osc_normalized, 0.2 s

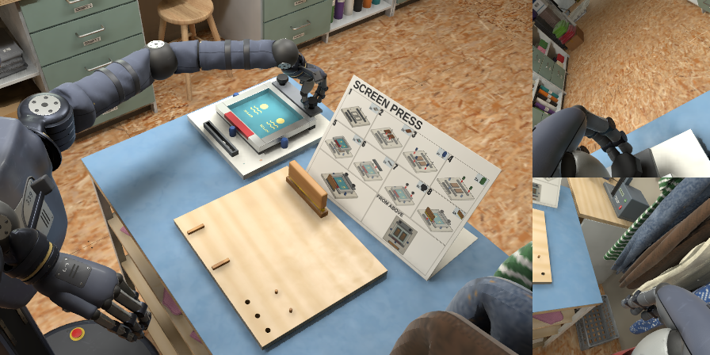R 362 -201 1199, 0 0 -100, 100 0 0, 96, tips 15 -12 123, 21 106 124, 4 106 125, -13 107 122, -28 104 102. L 602 660 948, 0 0 -100, -61 -79 0, 30, tips 16 -24 125, 24 -68 125, 6 -68 126, -10 -40 65, -21 -39 59. Base. Camera 659 -585 1933, -10 68 -72, 99 15 0

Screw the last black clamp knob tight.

[0.000, 0.000, 0.000, 0.000, 0.000, 0.000, -1.00, 0.000, 0.000, 0.000, 0.000, 0.000, 0.000, 0.000, 0.000, 0.000, 0.000, 0.000, 0.000, 0.000, 0.000, 0.000, 0.000, -0.001, -0.001, 0.002, 0.000, -0.510, 0.72, 0.002, -0.043, -0.012, -0.003, 0.024, -0.002, -0.001, 0.017, -0.006, 0.000, 0.006, -0.006, 0.000, 0.006, -0.006, 0.000, 0.000, 0.000]
